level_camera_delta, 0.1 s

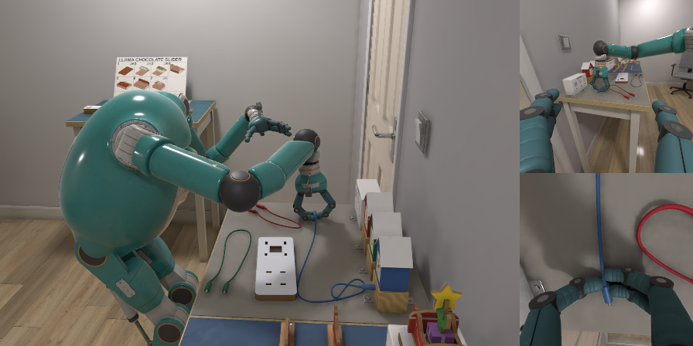R 148 623 1213, 12 99 -2, -98 12 15, 3, tips 0 -12 129, 12 4 131, -12 10 130. L 19 476 1570, 22 7 -97, -97 13 -21, 126, tips 0 75 145, 12 -74 147, -12 -74 147. Base. Camera 623, -1 37 93, 100 2 0

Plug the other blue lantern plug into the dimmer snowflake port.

R500499501500501501497t500508496i500494497m500495498 L500500500
